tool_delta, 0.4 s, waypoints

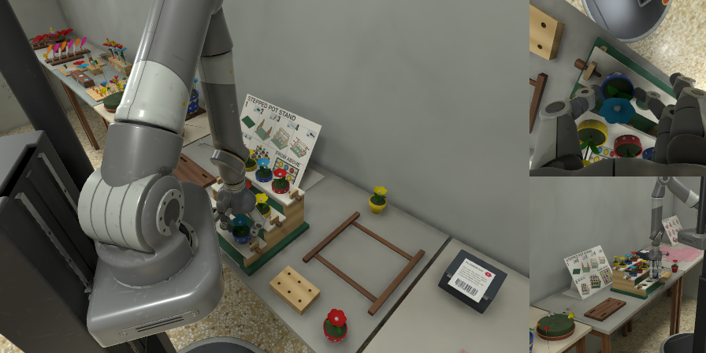R -119 744 662, -1 100 0, -95 0 31, 54, tips 0 -40 176, 30 95 177, 0 37 178, -30 105 172. Base. Camera 856, -4 63 78, 100 6 0

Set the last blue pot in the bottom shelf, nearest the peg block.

R499501515500500498486t500507498i500500500m500487497r500503498 B500500501
